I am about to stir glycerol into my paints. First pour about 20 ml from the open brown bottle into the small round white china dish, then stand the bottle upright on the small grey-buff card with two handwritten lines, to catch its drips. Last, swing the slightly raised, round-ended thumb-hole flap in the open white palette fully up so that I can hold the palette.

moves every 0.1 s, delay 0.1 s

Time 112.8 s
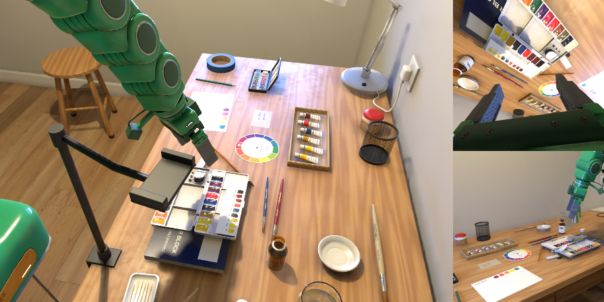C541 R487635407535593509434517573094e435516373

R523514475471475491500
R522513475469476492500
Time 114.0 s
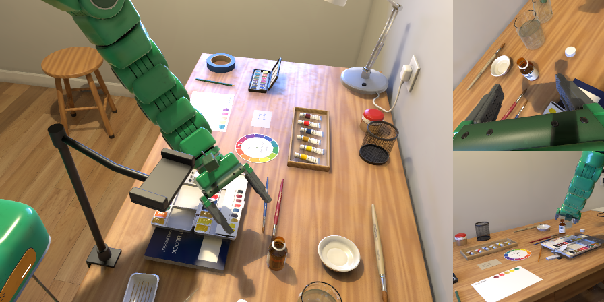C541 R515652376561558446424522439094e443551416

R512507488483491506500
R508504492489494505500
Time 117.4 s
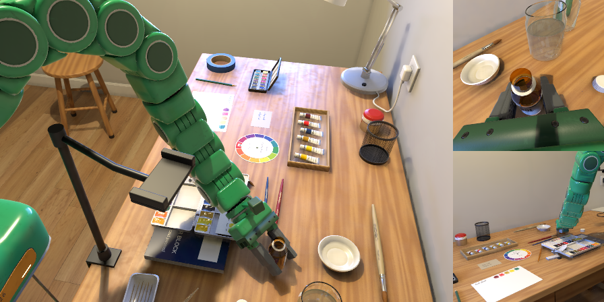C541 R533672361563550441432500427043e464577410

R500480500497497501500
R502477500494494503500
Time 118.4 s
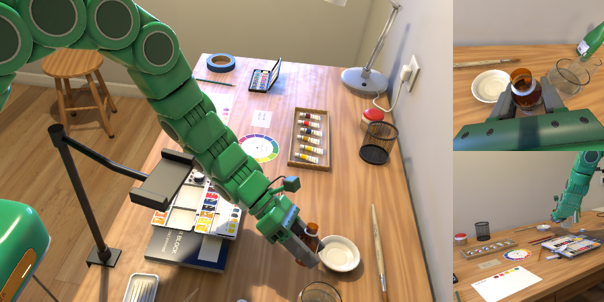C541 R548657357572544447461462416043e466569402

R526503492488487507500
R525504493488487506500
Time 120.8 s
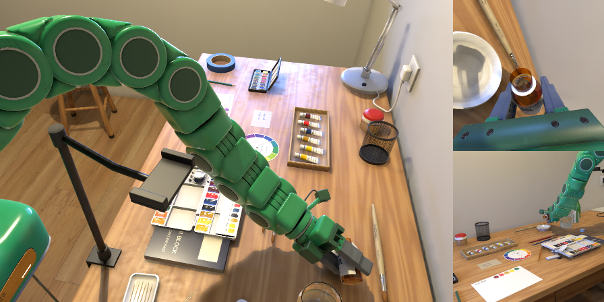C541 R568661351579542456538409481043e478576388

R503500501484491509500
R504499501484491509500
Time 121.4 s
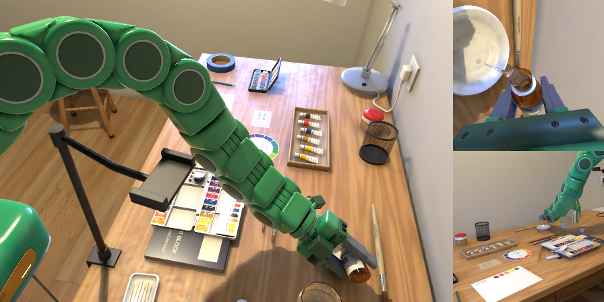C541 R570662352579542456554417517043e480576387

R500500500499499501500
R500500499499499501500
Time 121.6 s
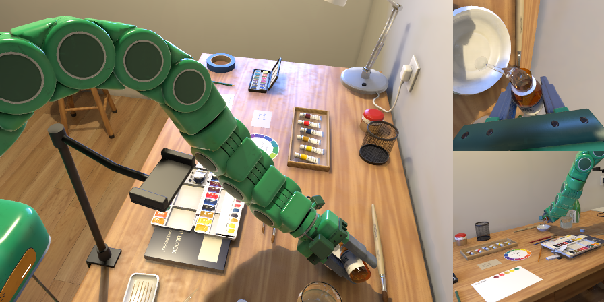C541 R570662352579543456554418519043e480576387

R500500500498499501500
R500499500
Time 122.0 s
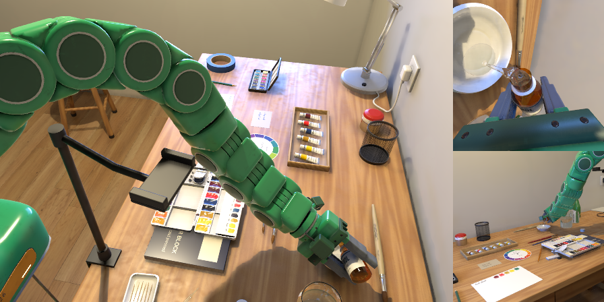C541 R570662352579542456555419521043e480576387

R500500500498499501500
R501499500
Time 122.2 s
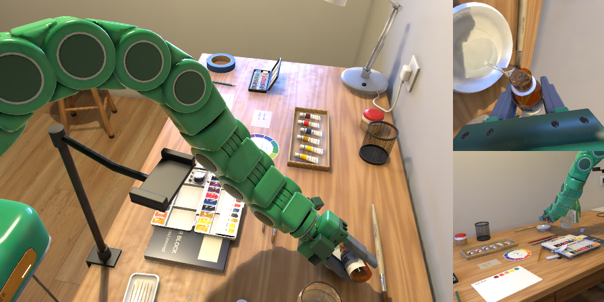C541 R570662352579543456556420522043e480576387

R501500501499499501500
R500500501499499501500
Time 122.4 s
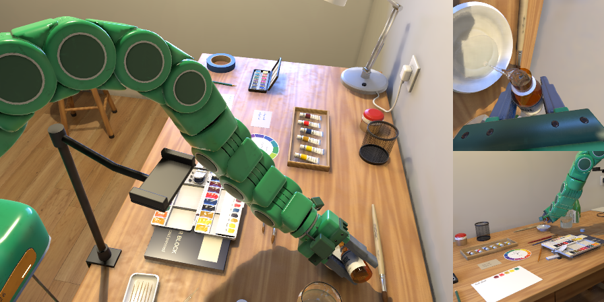C541 R570662352579542456556420523043e481576387

R500499500498499501500
R500499500
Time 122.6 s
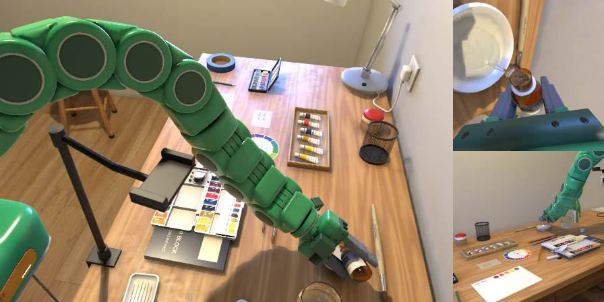C541 R570662352579543456556421524043e481576387

R500500500499500501500
R500500500498499501500
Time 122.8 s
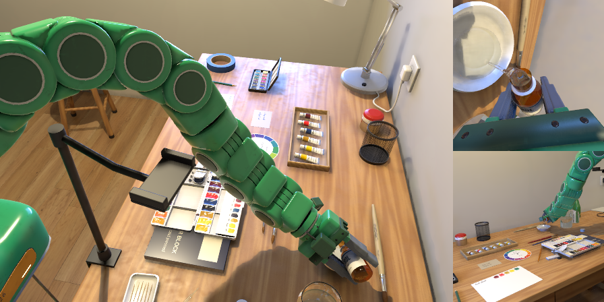C541 R570662352579543456557422526043e481576387

hold
R500500500499499500500
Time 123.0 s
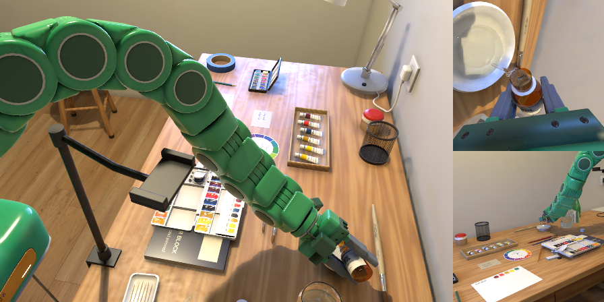C541 R570662352579543456557422527043e481576387

R501500501499499501500
R501500500498499501500
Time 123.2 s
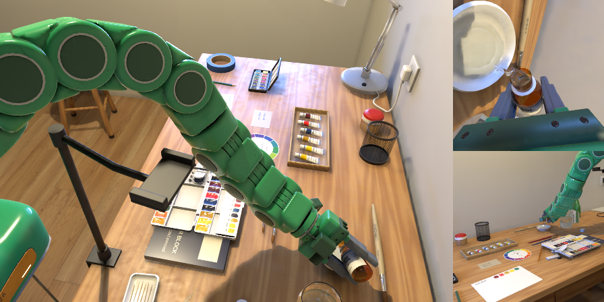C541 R570662352579542456557423528043e481577387

hold
R500500500499500501500
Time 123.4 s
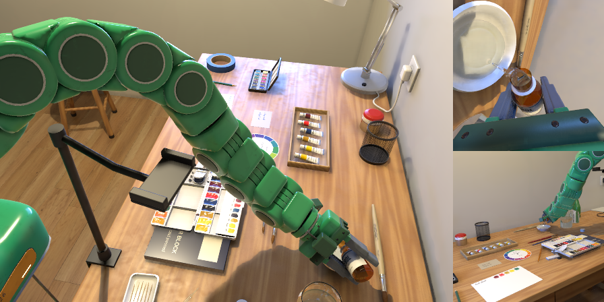C541 R571662352579542456557424530043e481577387

R500499501498499501500
R500499500499500500500
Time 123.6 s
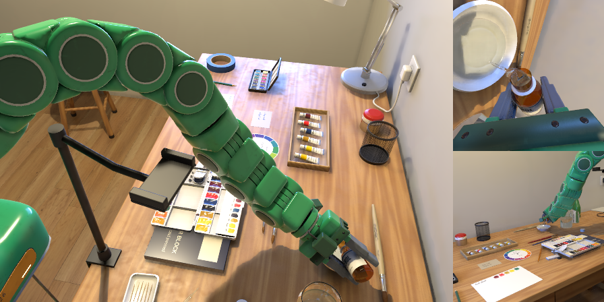C541 R571662352579543456558424530043e481577387

R499499498504503497500
R497498498510505494500
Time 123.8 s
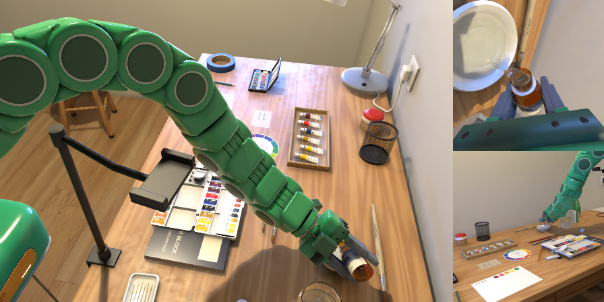C541 R571662352579542456558424530043e481577387

R496498498515508492500e498497499
R495499498518510491500e499497499
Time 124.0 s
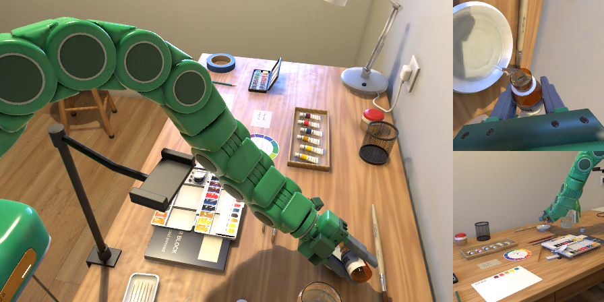C541 R570661352579542456554419520043e480577387

R495500498519510490500e498499500
R495500498518510489500e497500501
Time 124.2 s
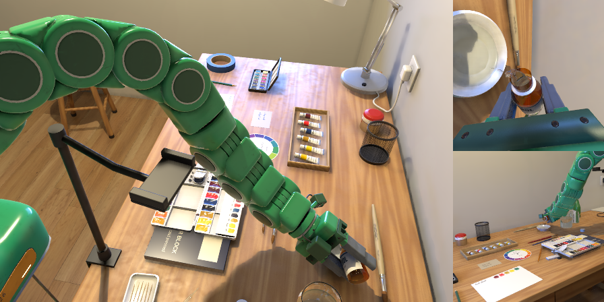C541 R569661351579543456549413504043e480576387

R496500500518510490500
R496500500518510490500
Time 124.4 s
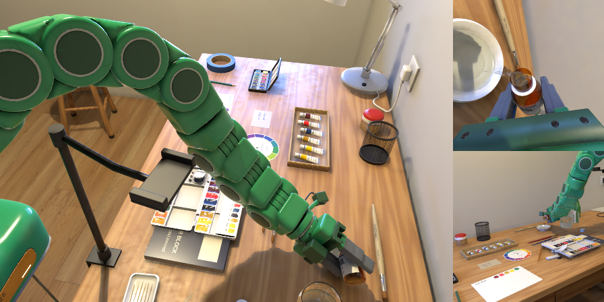C541 R568662351579542456542410489043e479576387

R497501500518510490500
R497502501517509490500
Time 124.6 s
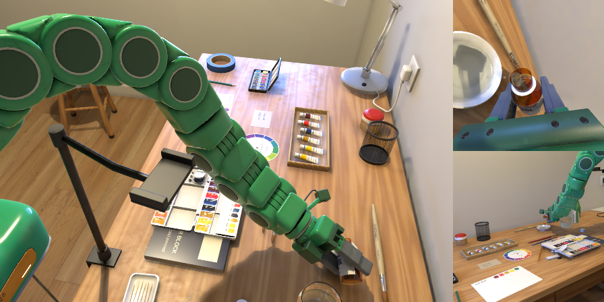C541 R567662351579542456534410474043e479576388

R497500501517509491500
R497498500517509491500
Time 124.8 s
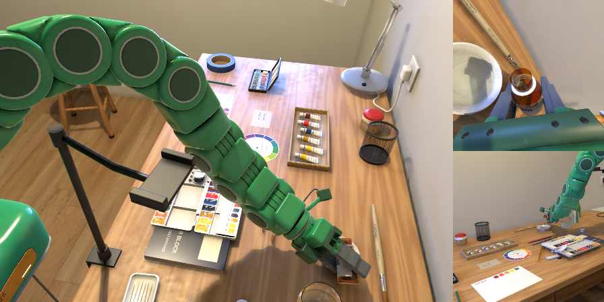C541 R566662351579542456525412460043e478577388

R498497501517509491500
R498498501516509491500
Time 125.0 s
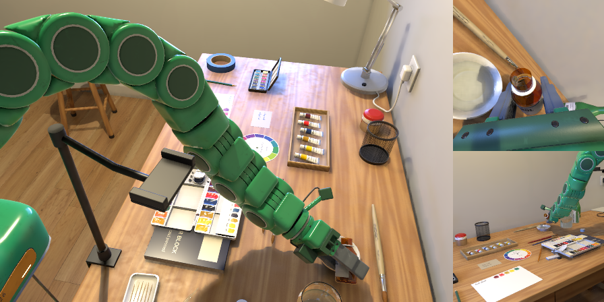C541 R566662351579543456516416448043e477576389

R498498501516509491500
R499498501516509491500
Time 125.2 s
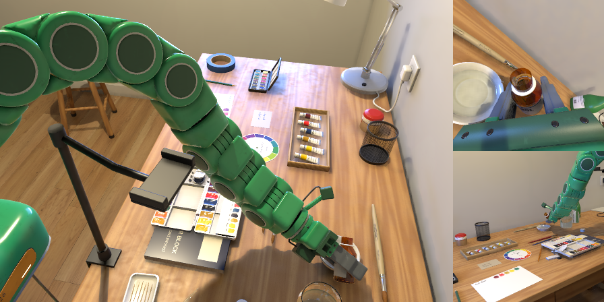C541 R565662351579543456507422437043e477576390

R499499501514507492500
R499500501510505494500e501500500
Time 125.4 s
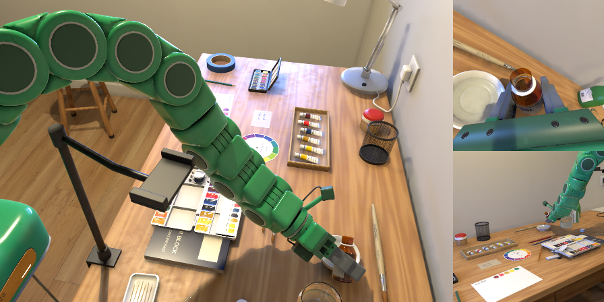C541 R565661352579543456498430428043e476576390

R500499501505503496500
hold
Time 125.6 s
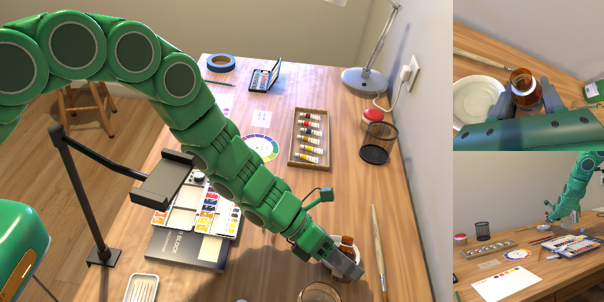C541 R565661352579542456493435424043e476576390

hold
hold
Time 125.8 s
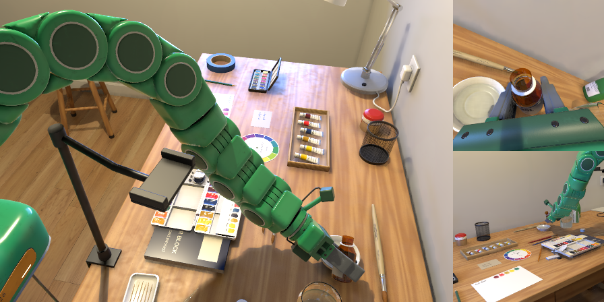C541 R565661352579542456491436424043e476576390

hold
hold
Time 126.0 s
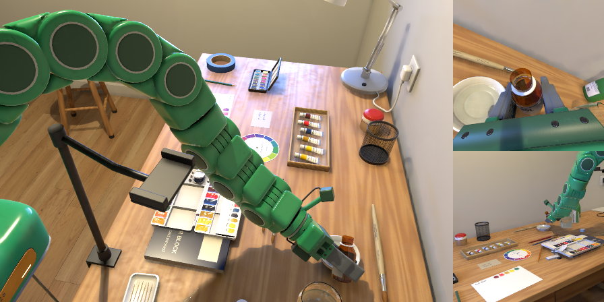C541 R565661352579542456492436424043e476576390

hold
hold
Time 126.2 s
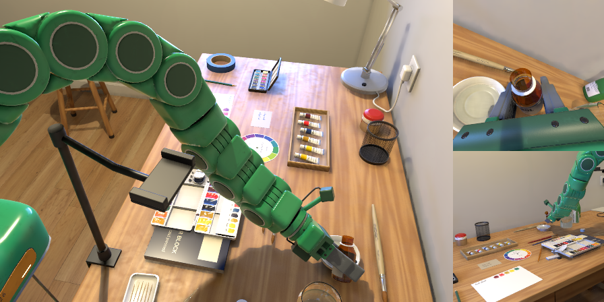C541 R565661352579542456492436424043e476576390

R500500500501500500500
hold
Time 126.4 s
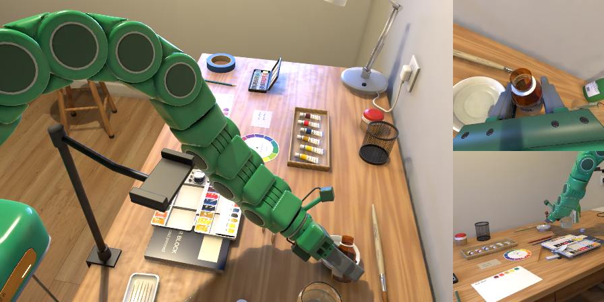C541 R565661352579542456492436424043e476576390

hold
hold
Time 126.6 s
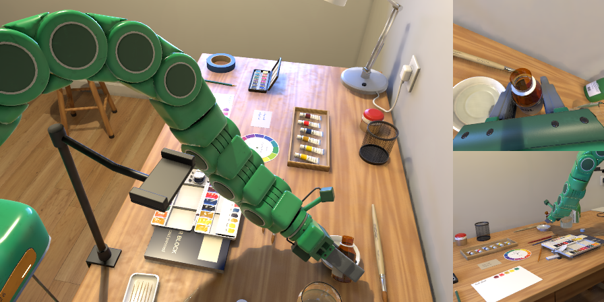C541 R565661352579542456492436423043e476576390

hold
hold
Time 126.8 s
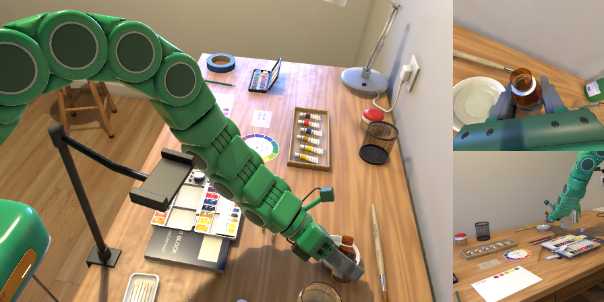C541 R565661352579542456492436423043e476576390

hold
hold
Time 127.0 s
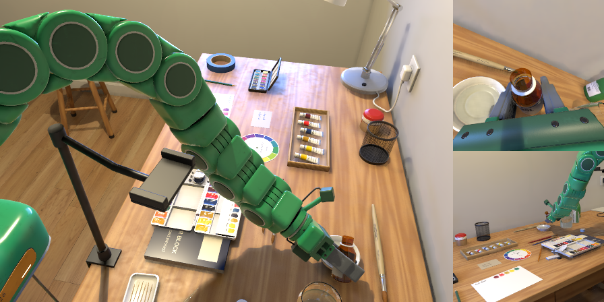C541 R565661352579542456492436423043e476576390

hold
hold
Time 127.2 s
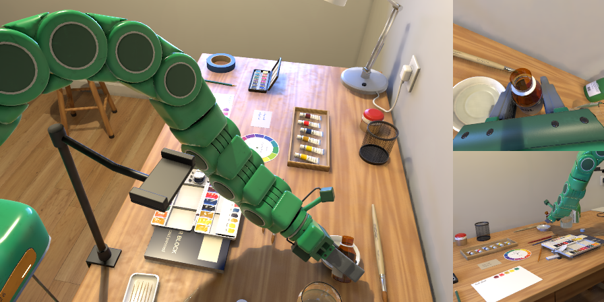C541 R565661352579542456492436423043e476576390

hold
hold
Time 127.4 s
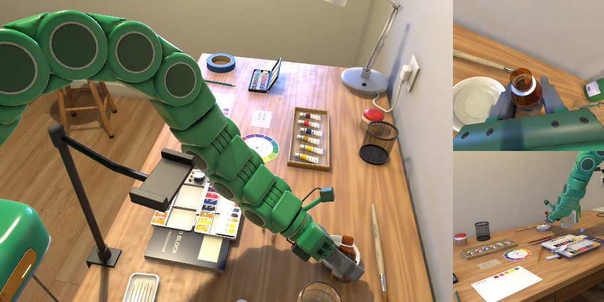C541 R565661352579542456492436423043e476576390

hold
hold
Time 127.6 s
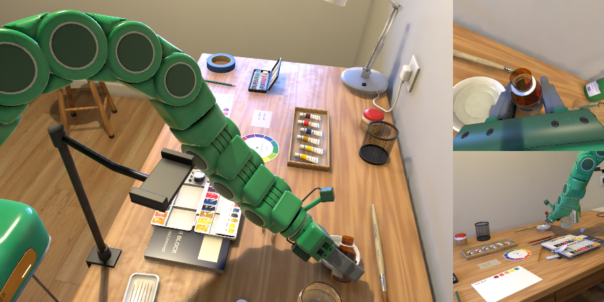C541 R565661352579542456492436423043e476576390

hold
hold
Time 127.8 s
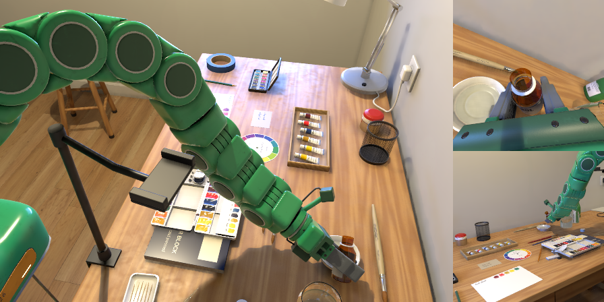C541 R565661352579542456492436423043e476576390

hold
hold
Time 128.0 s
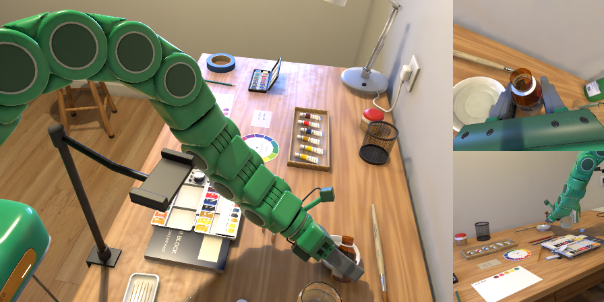C541 R565661352579542456492436423043e476576390

hold
hold
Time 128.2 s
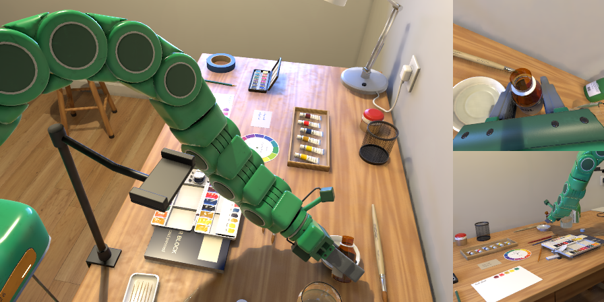C541 R565661352579542456492436423043e476576390

hold
hold
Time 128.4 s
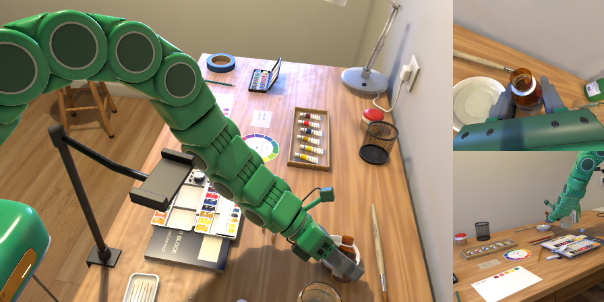C541 R565661352579542456492436423043e476576390

hold
hold
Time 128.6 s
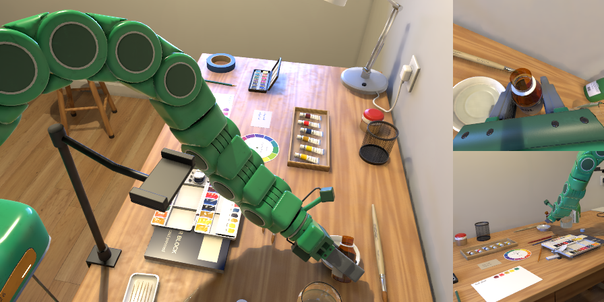C541 R565661352579542456492436423043e476576390

hold
R499497505
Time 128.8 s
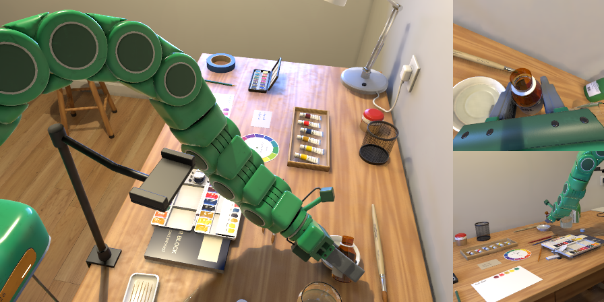C541 R565661352579542456492436423043e476576390

R497495512502500500500
R495493524504500500500
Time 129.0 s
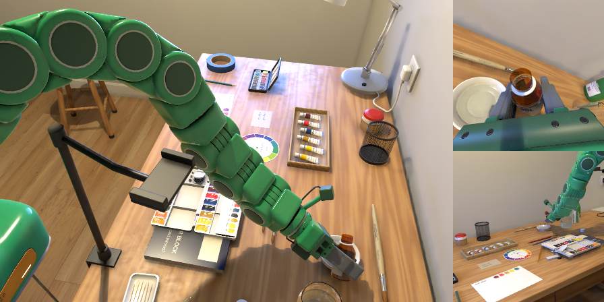C541 R565661353579542456492436423043e476576391

R493493534505500499500
R491494543506500499500
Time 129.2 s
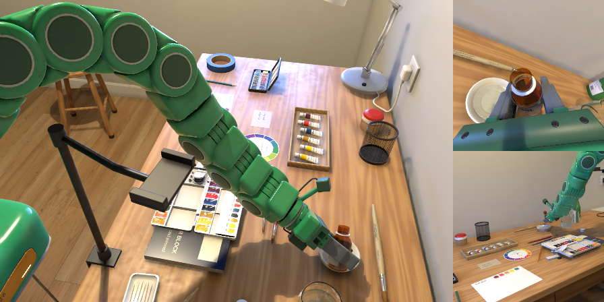C541 R564659359579544458492439421043e474574393

R489496550507500498500
R489497554507500498500
